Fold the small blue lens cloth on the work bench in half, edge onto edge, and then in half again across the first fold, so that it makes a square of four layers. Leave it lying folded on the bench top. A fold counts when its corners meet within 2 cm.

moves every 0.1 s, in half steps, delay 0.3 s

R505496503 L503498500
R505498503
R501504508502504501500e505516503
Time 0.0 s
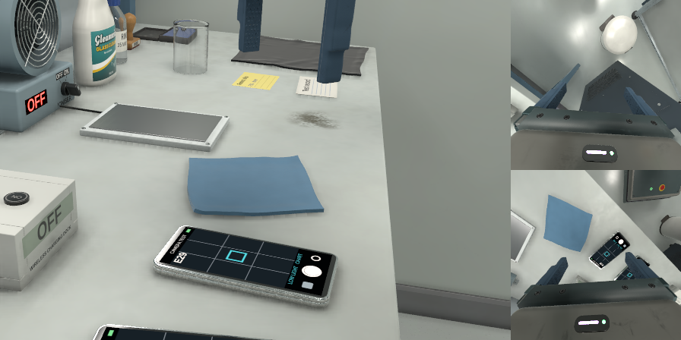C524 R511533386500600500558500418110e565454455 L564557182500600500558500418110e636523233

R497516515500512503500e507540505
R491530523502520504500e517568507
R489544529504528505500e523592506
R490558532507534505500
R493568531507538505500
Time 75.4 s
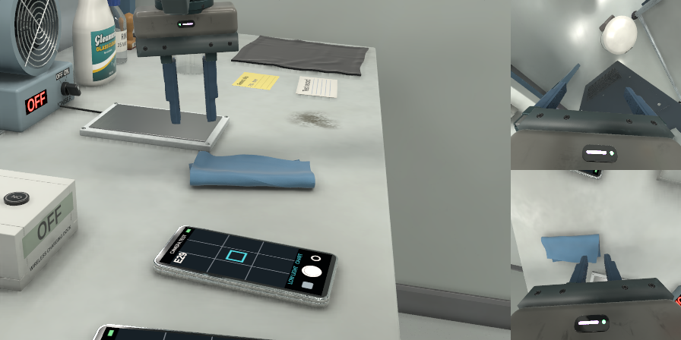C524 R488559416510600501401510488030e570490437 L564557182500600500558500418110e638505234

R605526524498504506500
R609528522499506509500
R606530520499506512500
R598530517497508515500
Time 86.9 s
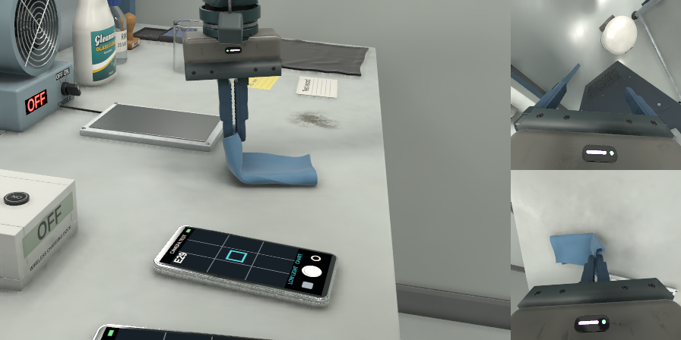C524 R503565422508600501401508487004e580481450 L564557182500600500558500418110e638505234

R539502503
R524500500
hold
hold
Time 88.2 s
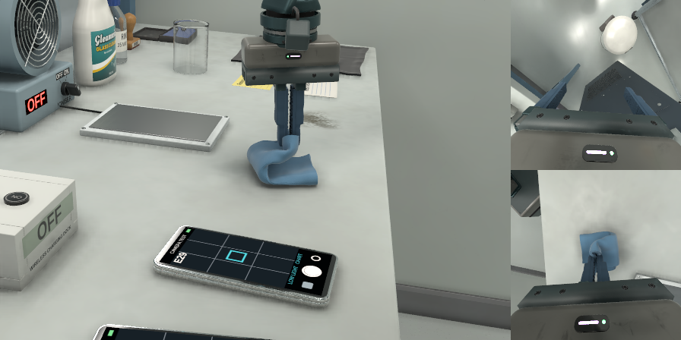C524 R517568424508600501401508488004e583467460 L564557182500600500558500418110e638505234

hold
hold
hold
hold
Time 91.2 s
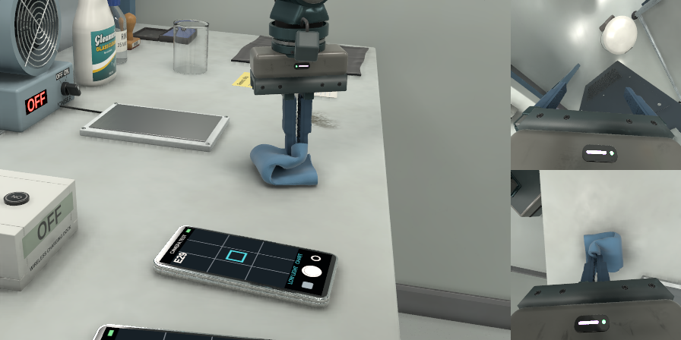C524 R520570424508600501401508488004e584468460 L564557182500600500558500418110e638505234

R509498501500500503522
R518498503
R520496502
R514494500500500500500
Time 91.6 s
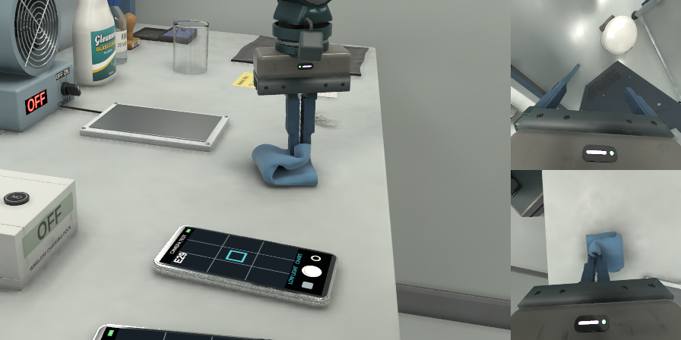C524 R521570424507600501401507488004e584467461 L564557182500600500558500418110e638505234

R510488500
R507482500
R506470502
R506462499
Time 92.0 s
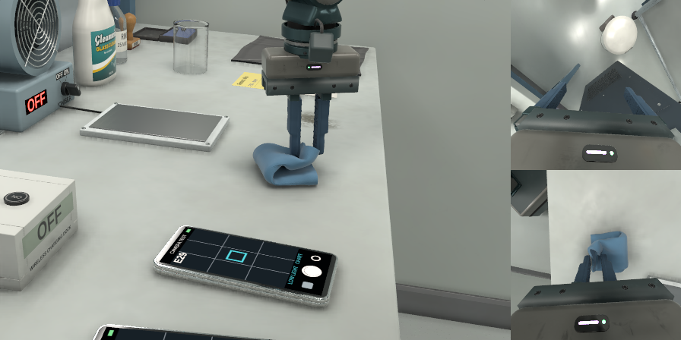C524 R523570424507600501401507488026e584464462 L564557182500600500558500418110e638505234

R492456487
R478458475
R467466467
R465476466
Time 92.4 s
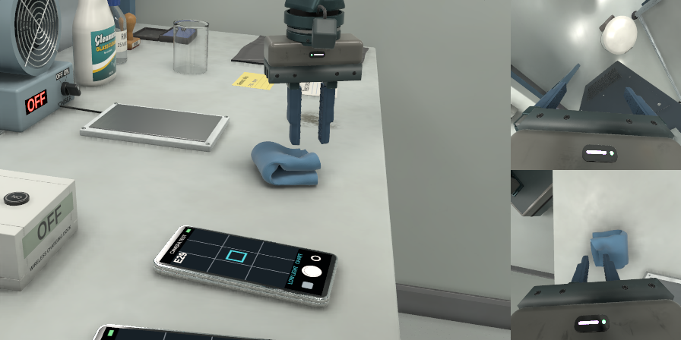C524 R523565424507600501401507488026e577451461 L564557182500600500558500418110e638505234

R477486477
hold
R500496497
hold
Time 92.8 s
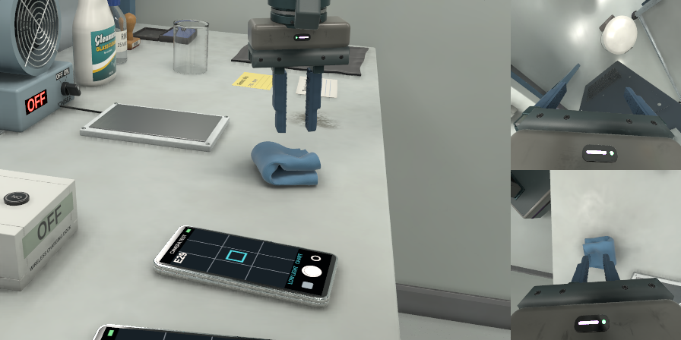C524 R517561418507600501401507488026e579459460 L564557182500600500558500418110e638505234

hold
R506508495498496506500
R510522490498494510500
R512540489498492513500
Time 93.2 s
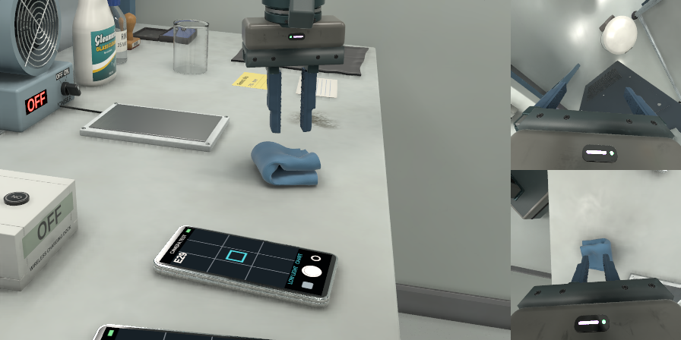C524 R517561418507600501401507488026e579460460 L564557182500600500558500418110e638505234

R510552492499494512500
R506556495
R505552496500498503500
R504538498
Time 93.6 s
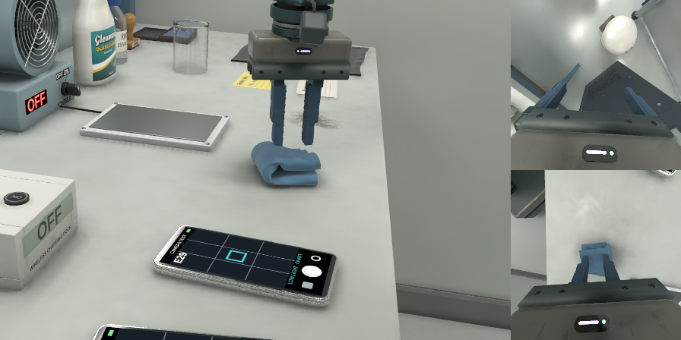C524 R518567417501600500401501484026e583467460 L564557182500600500558500418110e638505234

R504524498
R503512500
hold
hold
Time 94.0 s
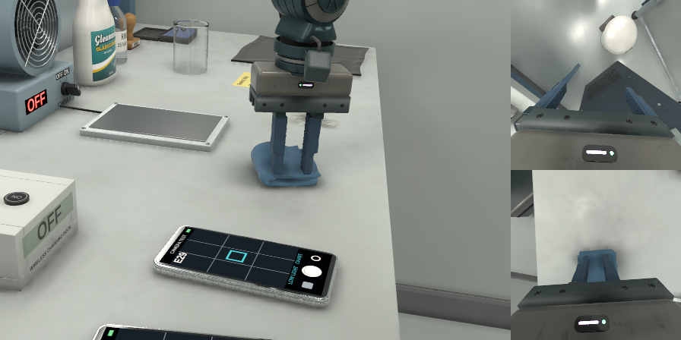C524 R518575416500600500401500483026e588479457 L564557182500600500558500418110e638505234

hold
R502490501498500499500
R502472501498500496500
R495446507
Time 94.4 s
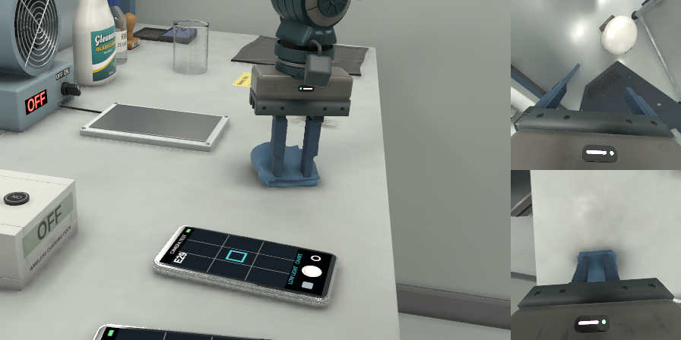C524 R518575416500600501401500483026e588480457 L564557182500600500558500418110e638505234

R489424512497500493500
R477408523497500493500
R464404531497500490500
R447412544497500490500
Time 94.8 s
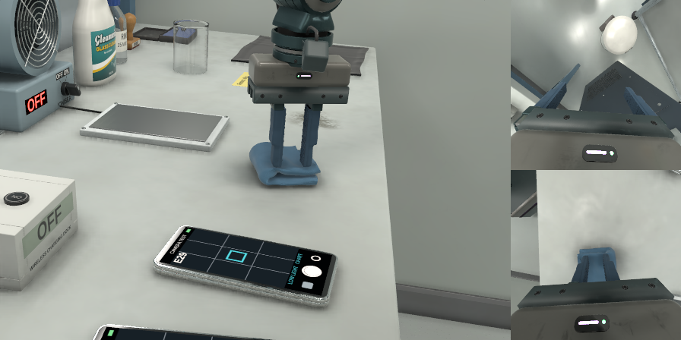C524 R517568417502600500401502483026e584469459 L564557182500600500558500418110e638505234

R435426552497500490500
R432446555497500493500
R441462549499500494500
R465478532
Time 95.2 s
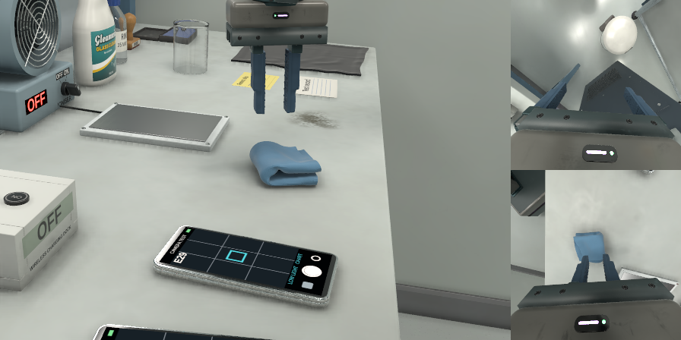C524 R508553424507600498402507483026e574450459 L564557182500600500558500418110e638505234

R487490515
R500494503500500500500
hold
hold
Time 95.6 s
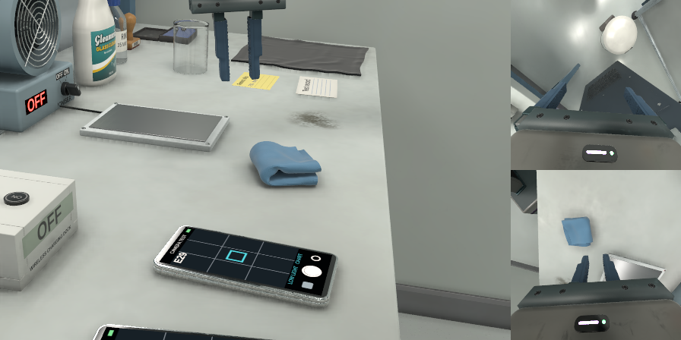C524 R500549430510599497402509483026e574456458 L564557182500600500558500418110e638505234

R510508497502500504481
R516522494503502507500
R528546488503504510500
R535564481504504512500
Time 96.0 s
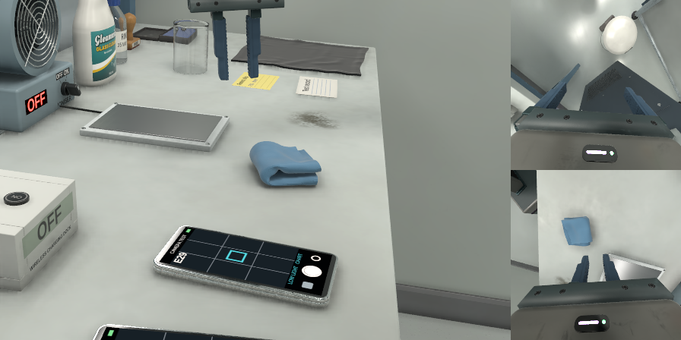C524 R500549430510599497402509483026e574458458 L564557182500600500558500418110e638505234

R539574479504504512500
R535572481504504512500
R528560488
R517548493
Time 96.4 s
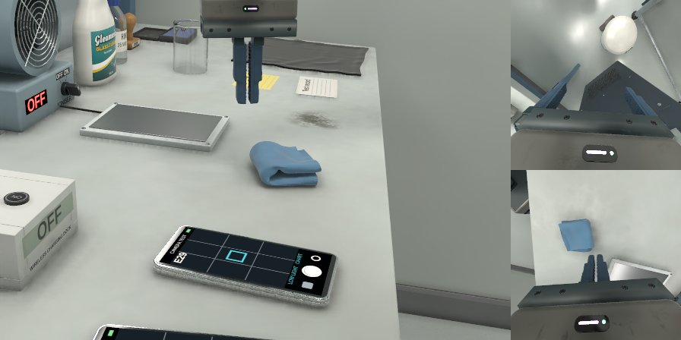C524 R505560427503600499401503485004e578463458 L564557182500600500558500418110e638505234

R511534498
R510524500
R512516501
R512514501
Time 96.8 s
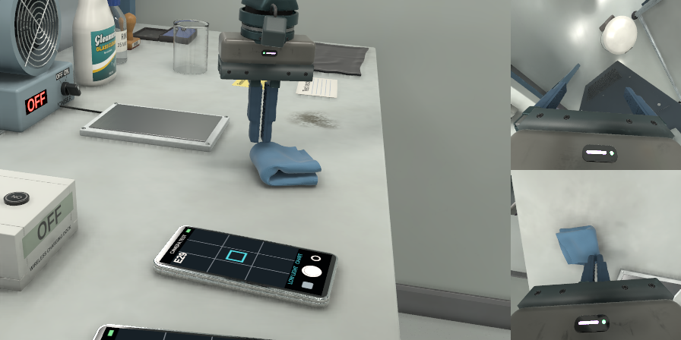C524 R508569426500600500401500487004e582471458 L564557182500600500558500418110e638505234

R510512502
R507512500
R504510501
R503508500
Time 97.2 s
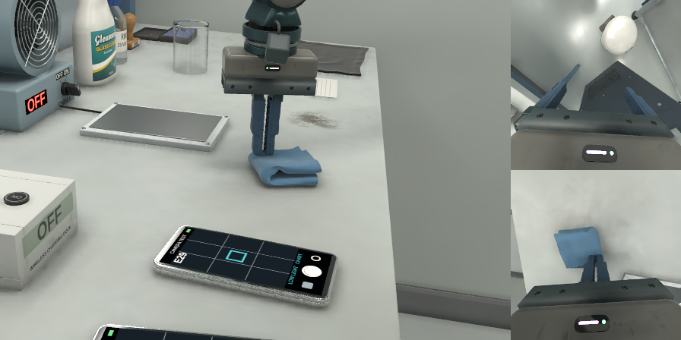C524 R509573426500600500401500487004e584476456 L564557182500600500558500418110e638505234

hold
hold
hold
R504494501
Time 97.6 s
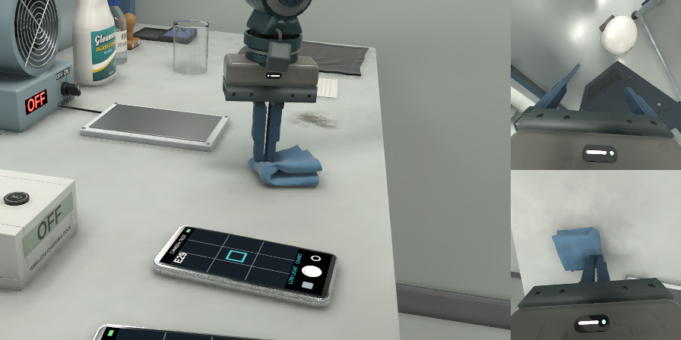C524 R509575426500600500401500487004e585479455 L564557182500600500558500418110e638505234

R504490501
R507488500
R512490501
R516494501
R515494503
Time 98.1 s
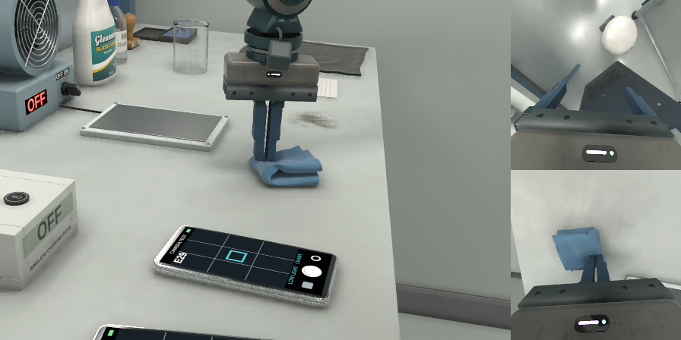C524 R510574426500600500401500487004e585477456 L564557182500600500558500418110e638505234

R512496501
hold
hold
hold
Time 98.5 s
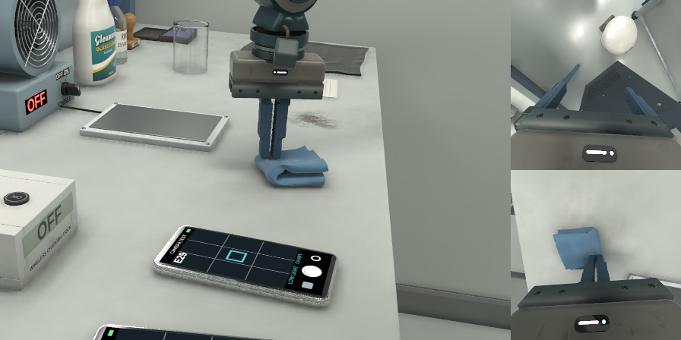C524 R512573426500600500401500487004e585475457 L564557182500600500558500418110e638505234

R503488500
R503480500
R500464500
R494450501
R483428503498498496500
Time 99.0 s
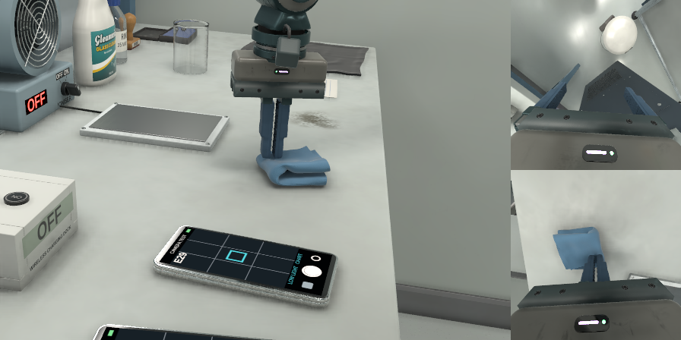C524 R512572426500600500401500487004e585473458 L564557182500600500558500418110e638505234

R472414505495496489500
R464410506495496487500
R465420505495496487500
R473440503495496489500
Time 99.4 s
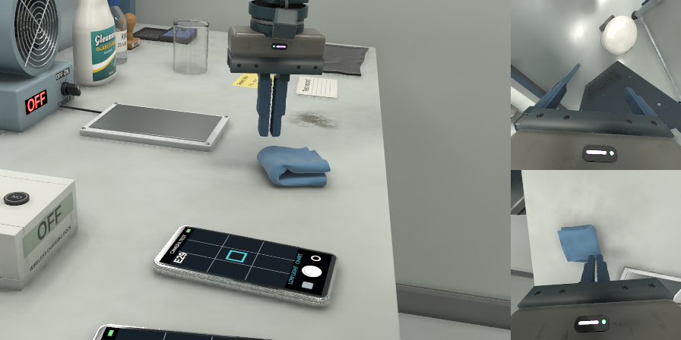C524 R509562427502600499401502486004e579460460 L564557182500600500558500418110e638505234

R484460501
hold
R502490501
hold
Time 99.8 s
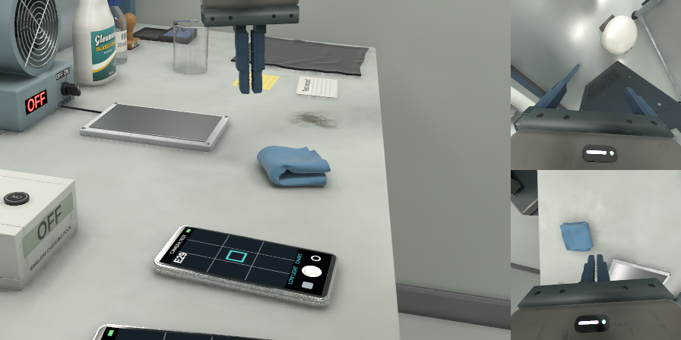C524 R503551427509600496402509483004e574455459 L564557182500600500558500418110e638505234

hold
R503496500500500500540
R503496500500500500540
R504496501500500500540
R506496499500500500540
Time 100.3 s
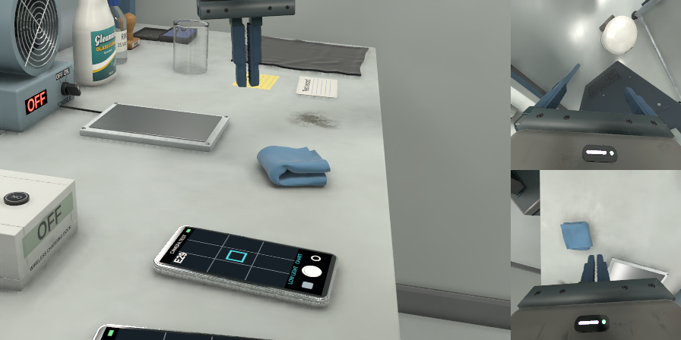C524 R503550427510599496402509483004e574455458 L564557182500600500558500418110e638505234

R506496499500500500540
R506494499500500500526
R504494501
hold
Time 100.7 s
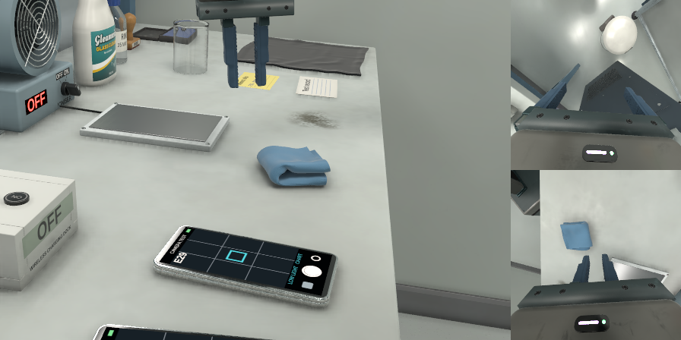C524 R503550427510599496402509483034e574456458 L564557182500600500558500418110e638505234

hold
hold
hold
hold
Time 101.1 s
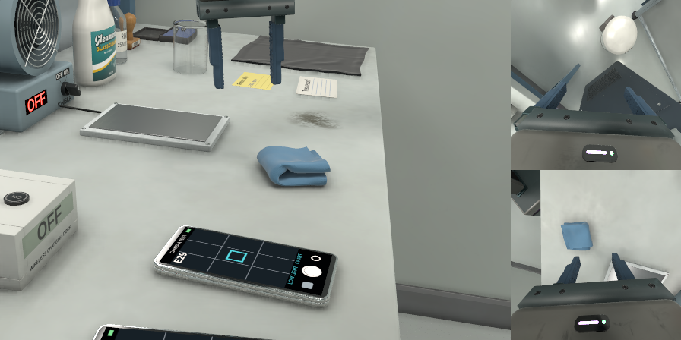C524 R503550427510599496402509483060e574456458 L564557182500600500558500418110e638505234

hold
hold
hold
hold
